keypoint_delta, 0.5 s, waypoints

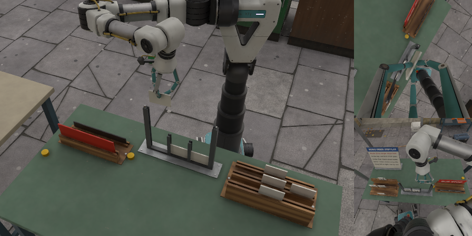R -63 866 934, -14 99 10, 39 -4 92, 13, tips 0 -7 199, 14 7 200, -13 8 199. Base. Camera 1223, 0 73 68, 100 0 0

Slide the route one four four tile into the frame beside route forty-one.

R488698501504499516495499492t500507497i500495499m500497500 B500500500
